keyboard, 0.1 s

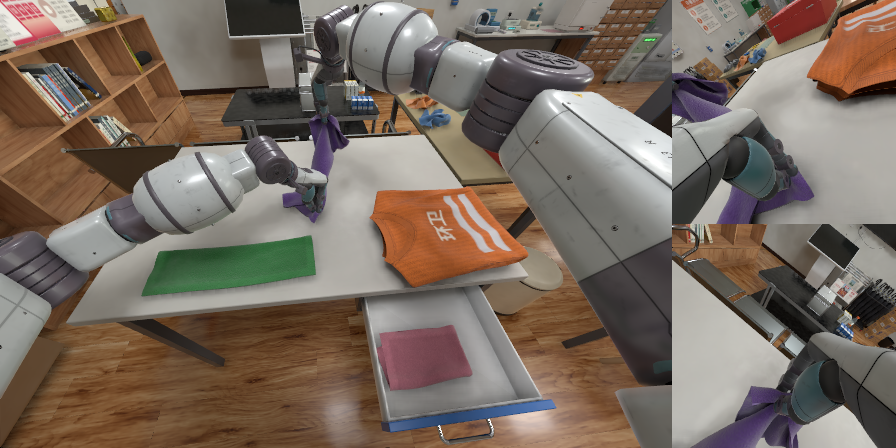R -43 337 782, 4 99 -12, -27 12 96, 0, tips 22 48 154, 29 67 154, 5 66 155. L -68 511 522, 0 100 -1, -61 -1 -79, 0, tips 19 -52 152, 35 -59 154, 6 -60 153. Base. Head -6 49. Camera 1349, 0 75 66, 100 0 0

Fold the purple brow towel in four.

R> r1 L> a1 s3
